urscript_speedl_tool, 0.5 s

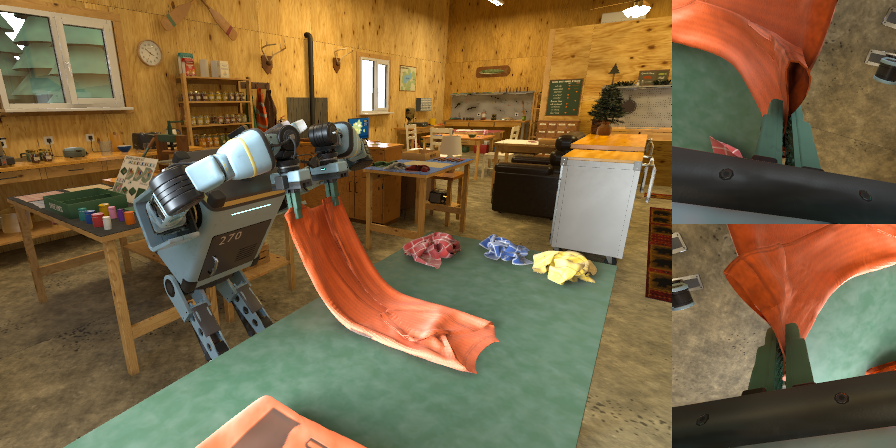R -115 293 1070, 14 99 -10, 78 -17 -60, 5. L -12 293 1206, 14 98 -11, -78 17 61, 5. Base. Camera 1374, 0 29 96, 100 2 0

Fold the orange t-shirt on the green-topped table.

speedl(in_tool([0.000, 0.000, 0.000, 0.00, 0.00, 0.00]), a=5) # right
rq_move(255) # right
speedl(in_tool([0.000, 0.000, -0.001, 0.00, 0.00, 0.00]), a=5) # left
rq_move(255) # left
set_base([-0.025, 0.000, 0.000])
